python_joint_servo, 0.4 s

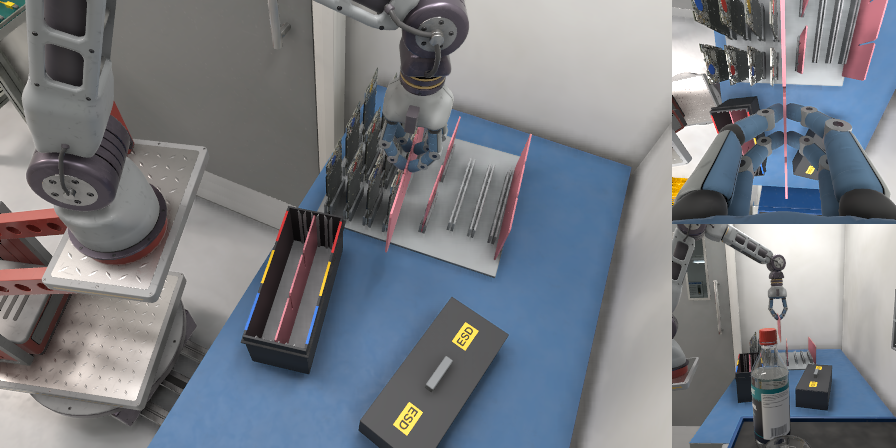R joints -9 16 101 1 61 18, 798 80 287, 1 1 -100, 99 -17 1, 0, tips 18 -5 147, 18 8 146, -18 8 146, -18 -5 146. Torso joints 384. Base. Camera 763 -469 916, -8 54 -84, 99 14 0
arm.servo_j([-0.151, 0.288, 1.770, 0.012, 1.071, 0.312])
arm.gripper.move(0.000)
arm.move_thumb(0.018, -0.005, 0.147)
arm.move_index(0.018, 0.008, 0.146)
arm.move_middle(-0.018, 0.008, 0.146)
arm.move_ring(-0.018, -0.005, 0.146)
torso.move(0.384)
base.move(0.000, 0.000, 0.000)

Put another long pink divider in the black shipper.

arm.servo_j([-0.031, 0.094, 2.030, 0.008, 1.016, 0.158])
arm.move_thumb(0.018, 0.009, 0.139)
arm.move_index(0.018, -0.010, 0.137)
arm.move_middle(-0.018, -0.012, 0.136)
arm.move_ring(-0.018, 0.013, 0.136)
